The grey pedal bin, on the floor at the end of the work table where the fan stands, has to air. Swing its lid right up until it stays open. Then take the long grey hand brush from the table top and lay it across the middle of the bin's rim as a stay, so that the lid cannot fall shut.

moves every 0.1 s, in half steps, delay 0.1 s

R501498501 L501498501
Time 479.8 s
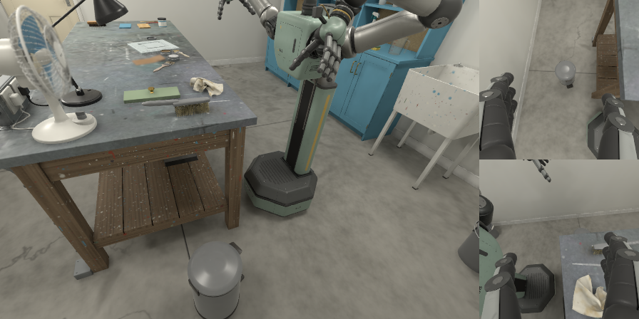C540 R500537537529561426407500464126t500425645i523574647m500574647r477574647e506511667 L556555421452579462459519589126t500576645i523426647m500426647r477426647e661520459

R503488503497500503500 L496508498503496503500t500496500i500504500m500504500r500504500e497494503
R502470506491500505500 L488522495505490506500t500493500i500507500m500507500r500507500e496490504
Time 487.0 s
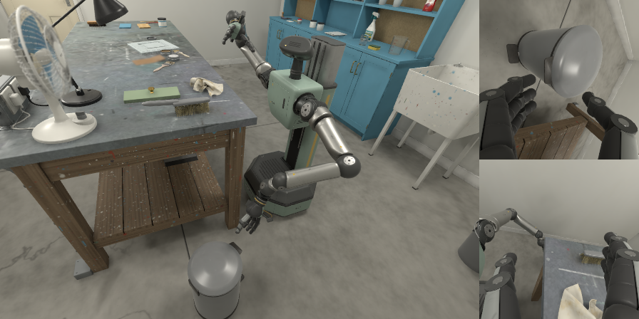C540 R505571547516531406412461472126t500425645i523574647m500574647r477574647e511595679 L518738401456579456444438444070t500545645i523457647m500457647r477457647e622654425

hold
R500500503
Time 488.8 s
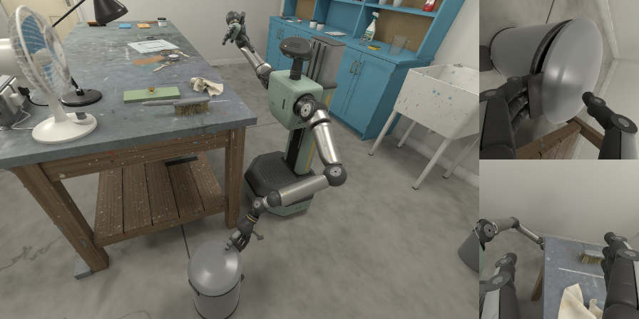C540 R505571547516531406412461472126t500425645i523574647m500574647r477574647e512596679 L506752387449569449451428451071t500545645i523457647m500457647r477457647e614671429

L487408488496500504500
L483402483496500504500
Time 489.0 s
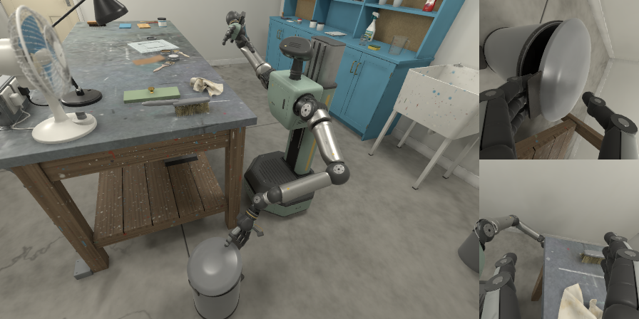C540 R505571547516531406412461472126t500425645i523574647m500574647r477574647e512596679 L505742386448568448452426452071t500545645i523457647m500457647r477456647e616667428

L477400477494500505500
L473406473494500505500i500501499m500501499r500501499
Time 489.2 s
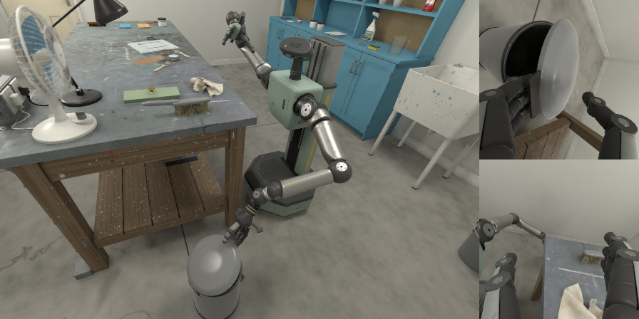C540 R505571547516531406412461472126t500425645i523574647m500574647r477574647e512596679 L503731384447566446453425454071t500545645i523456647m500456647r477456647e616663426

L468410467494500505500
L461412460494500505500
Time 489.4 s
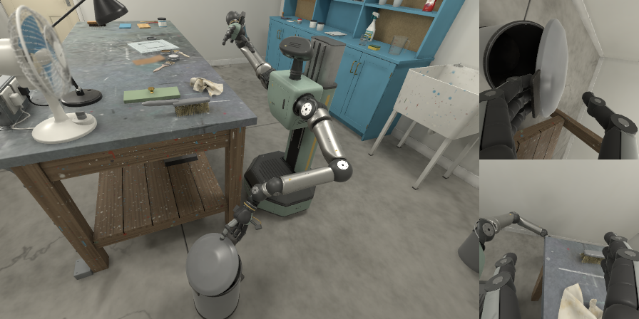C540 R505571547516531406412461472126t500425645i523574647m500574647r477574647e512596679 L500722381446564445455423455071t500545645i523456647m500457647r477457647e616661426

L456418456494500505500m500501500r500501500
L452424452495500507500i500502500
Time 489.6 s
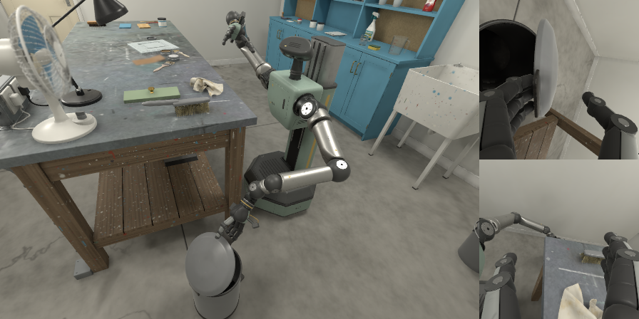C540 R505571547516531406412461472126t500425645i523574647m500574647r477574647e512596679 L495713376445561444456421457070t500545645i523457646m500457646r477457646e613660425

L446430449494500505500m500502500
L444438446494500505500r500502500
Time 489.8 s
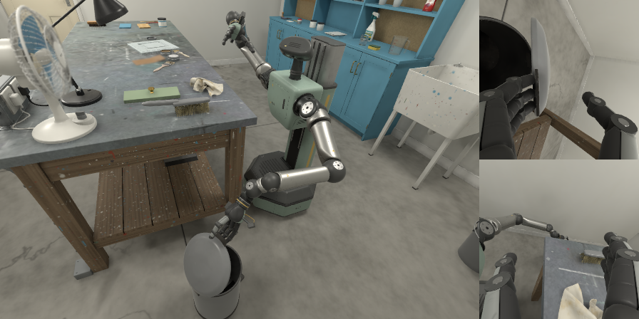C540 R505571547516532406412461472126t500425645i523574647m500574647r477574647e512596679 L488703369443559442458419459070t500545645i523457646m500457646r477457646e605662425

L441446443494500505500r500501500
L442454444494500505500i500501501m500501501
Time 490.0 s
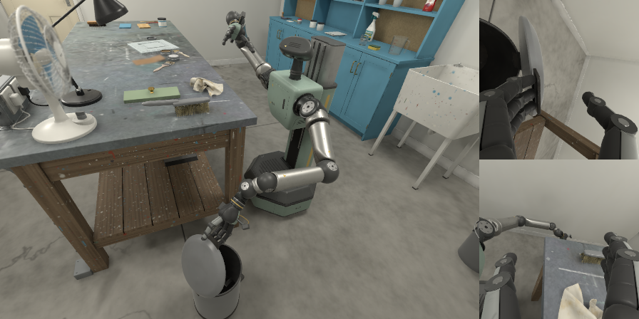C540 R505571547516532406412461472126t500425645i523574647m500574647r477574647e512596679 L483699364442557442460418460070t500545645i523457646m500457646r477457646e602662425

L449464449494500505500
L454474455496500504500
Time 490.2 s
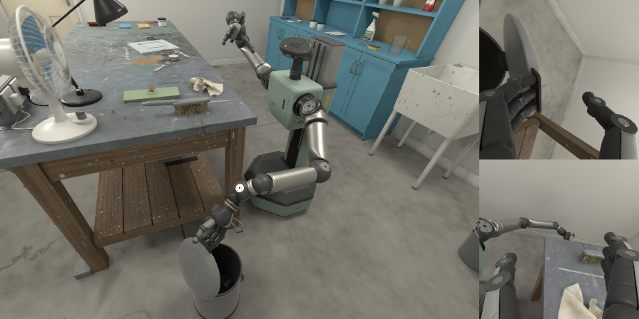C540 R505571547516532406412461472126t500425645i523574647m500574647r477574647e512596679 L477695358441555441461417461070t500545645i523457646m500457647r477457646e594663426

L460480461496500504500m500500499
L464484465496500504500m500500499
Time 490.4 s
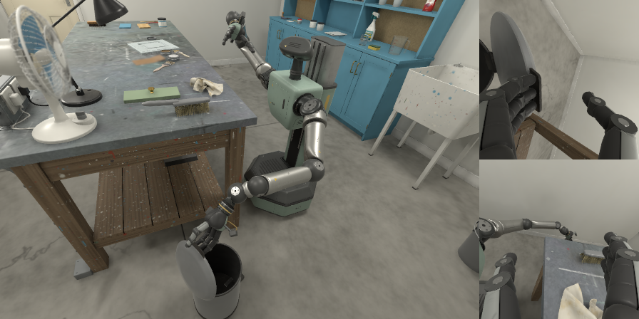C540 R505571547516532406412461472126t500425645i523574647m500574647r477574647e512596679 L472692353440554440462416462070t500545645i523457647m500457647r477457646e587662426

L469488468497498503500i500500499
L473490473497498503500m500499500
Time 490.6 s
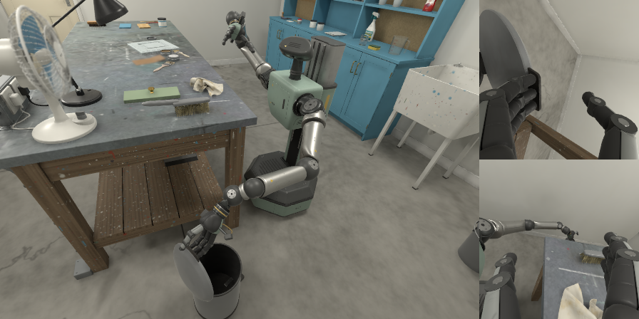C540 R505571547516532406412461472126t500425645i523574647m500574647r477574647e512596679 L468691349440552440463415463069t500545645i523457647m500458646r477457646e582662427

L477494477497500503500
L480496480497500503500
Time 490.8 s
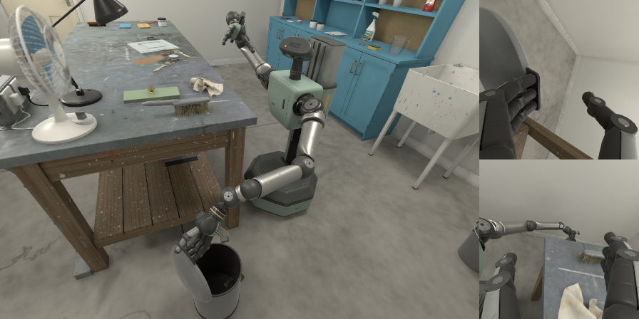C540 R505571547516531406412461472126t500425645i523574647m500574647r477574647e512596679 L465691346440551439464414464070t500545645i523457646m500457646r477457646e576660428

L483496483
L488496487499500501500
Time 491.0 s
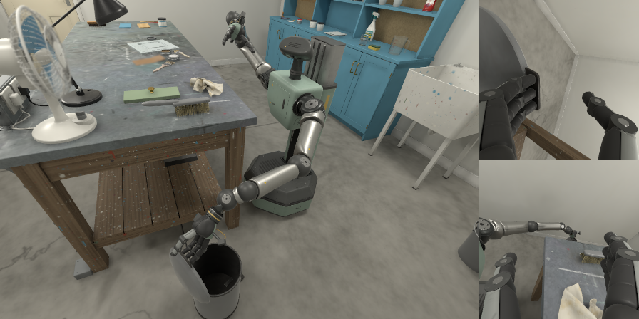C540 R505571547516531406412461472126t500425645i523574647m500574647r477574647e512596679 L463691344439551439464414464070t500545645i523457646m500457646r477457646e573659429

L496494496
L503494503
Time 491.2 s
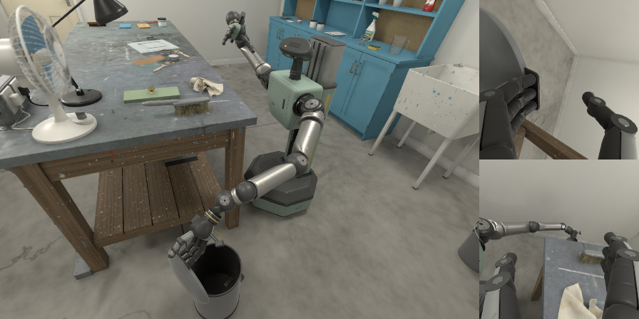C540 R505571547516531406412461472126t500425645i523574647m500574647r477574647e512596679 L462691343439550439464414465070t500545645i523457646m500457646r477457646e569658430

L515486514
L524480524
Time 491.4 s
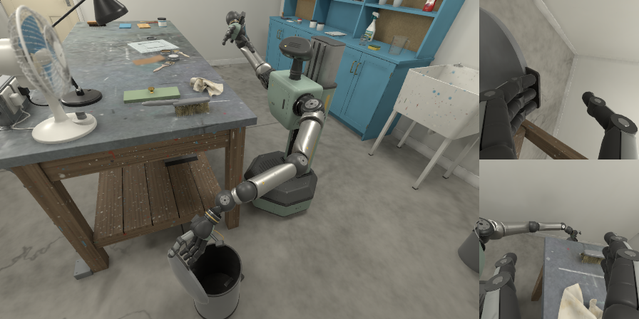C540 R505571547516531406412461472126t500425645i523574647m500574647r477574647e512596679 L462690343439550439464413465070t500545645i523457646m500457646r477457646e570658430

L519484518
hold
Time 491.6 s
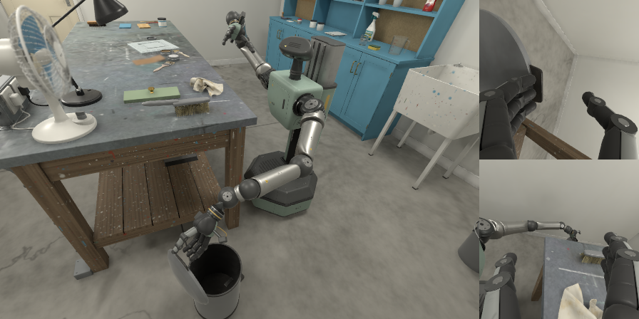C540 R505571547516531406412461472126t500425645i523574647m500574647r477574647e512596679 L465688346439550438465413465070t500545645i523457646m500457646r477457646e574659429

hold
L501498501
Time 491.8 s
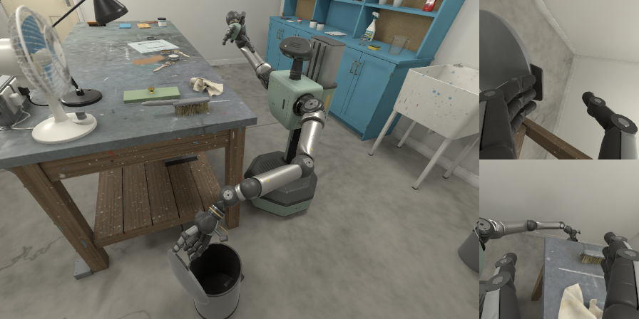C540 R505571547516531406412461472126t500425645i523574647m500574647r477574647e512596679 L465688346439550439465413465070t500545645i523457646m500457646r477457646e576659428

Li500499501r500499500
Lt500504501i500490501m500496501r500490501
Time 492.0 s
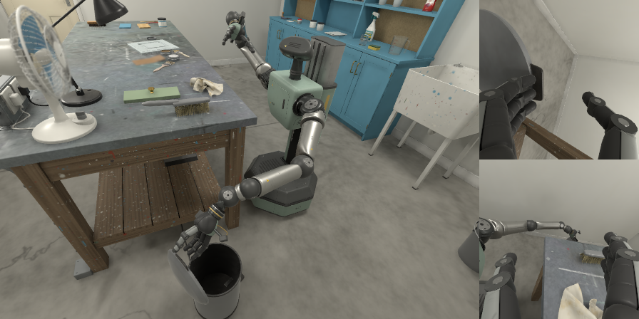C540 R505571547516531406412461472126t500425645i523574647m500574647r477574647e512596679 L465688346439550439465413465070t500545645i523457646m500457646r477457646e576659428

Lt500515502i500472499m500486502r500472499
Lt500524502i500458494m500478502r500458494
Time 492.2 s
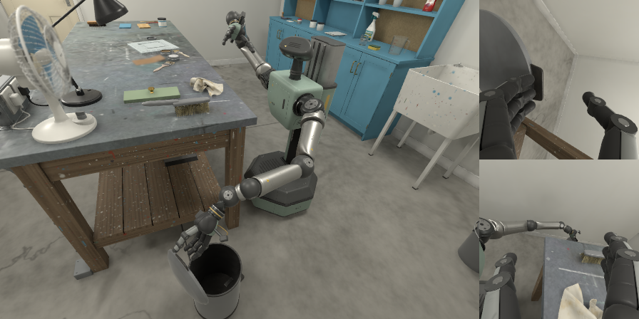C540 R505571547516531406412461472126t500425645i523574647m500574647r477574647e512596679 L465688346439550439465413465073t500546646i523452647m500455647r477453647e576659428

Lt500527499i500459489m500474500r500458489
Lt500519498i500468486m500481498r500467486
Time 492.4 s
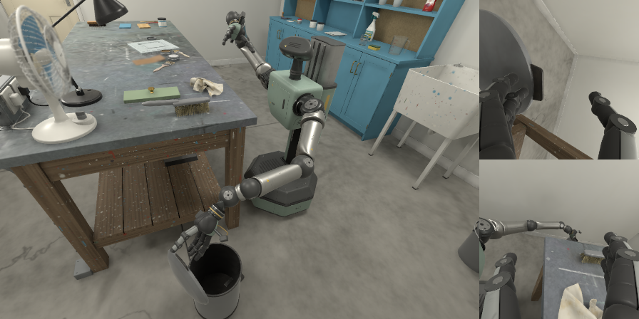C540 R505571547516531406412461472126t500425645i523574647m500574647r477574647e512596679 L465688346439550439465413465102t500561648i523425645m500441649r477426645e576659428

Li500482488r500481488
Lt500505498i500488491r500489491
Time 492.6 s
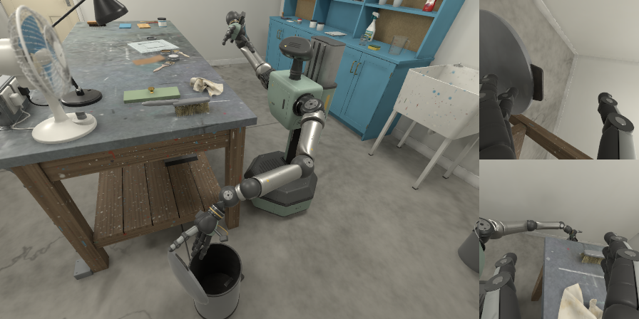C540 R505571547516531406412461472126t500425645i523574647m500574647r477574647e512596679 L465688346439550439465413465126t500572646i523406636m500428647r477406636e576659428

hold
L501494501r500496497
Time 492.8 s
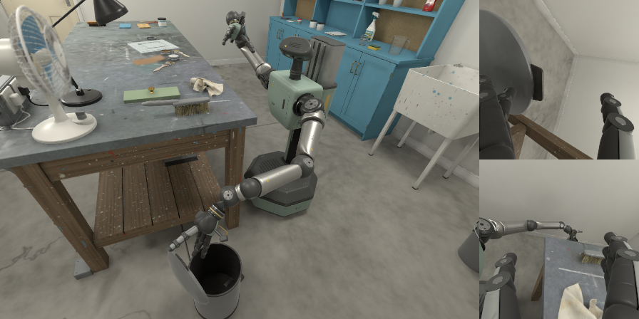C540 R505571547516531406412461472126t500425645i523574647m500574647r477574647e512596679 L465688346439550439465413465126t500574646i523401633m500427647r477400631e576659428

L503480503i500497497
L504460504
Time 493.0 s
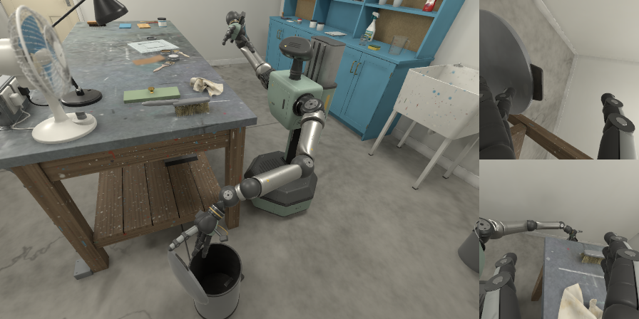C540 R505571547516531406412461472126t500425645i523574647m500574647r477574647e512596679 L465687346439550439464413465126t500575645i523398630m500426647r477397629e576659428

L506436510497502500500
L507418517495504497500t500498500m500502500
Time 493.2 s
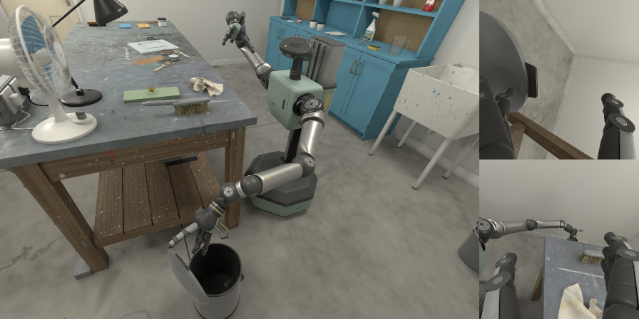C540 R505571547516531406412461472126t500425645i523574647m500574647r477574647e512596679 L465682346439550439464413465126t500575645i523400631m500426647r477397629e576658428

L506404527491510492500t500494500m500505500
L502402536487516488500t500491500m500509500
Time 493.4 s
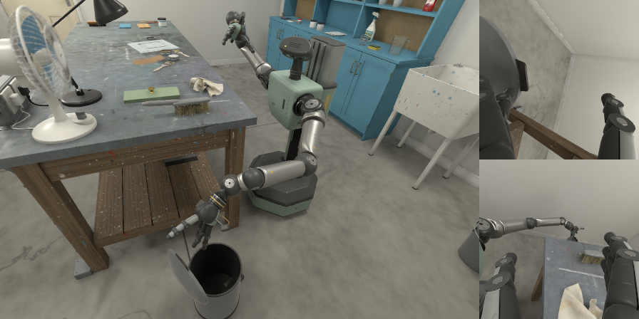C540 R505571547516531406412461472126t500425645i523574647m500574647r477574647e512596679 L466673349438549439462413468126t500575645i523400632m500428647r477397629e578655427

L500408543482520486500t500490500m500510500
L499412547480524486500t500489500m500511500
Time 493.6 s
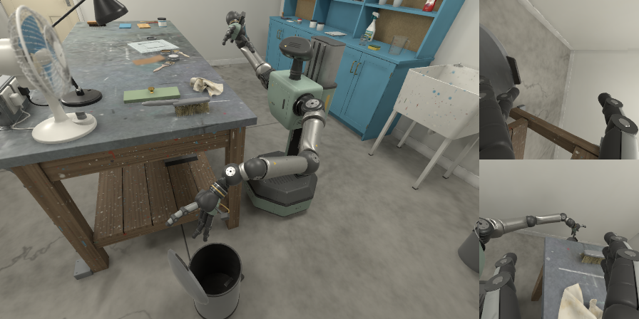C540 R505571547516531406412461472126t500425645i523574647m500574647r477574647e512596679 L466662353436549440456413476118t500569645i523400632m500433647r477397629e578651426

L499416547478524485500t500491500m500511500
L499414547478526485500t500493500m500511500
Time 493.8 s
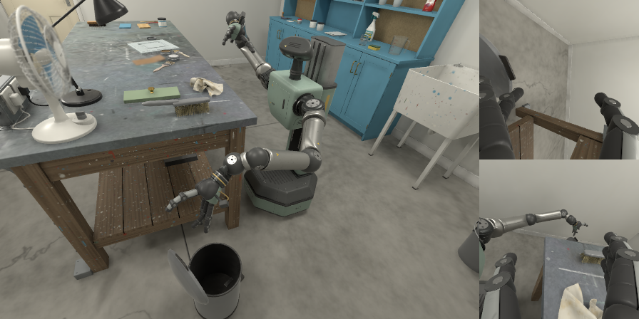C540 R505571547516531406412461472126t500425645i523574647m500574647r477574647e512596679 L466653358434548442450414487105t500563645i523400632m500440647r477397629e579648425

L497414548480526483500t500494500m500511500
L497416548480524483500t500494500m500511500
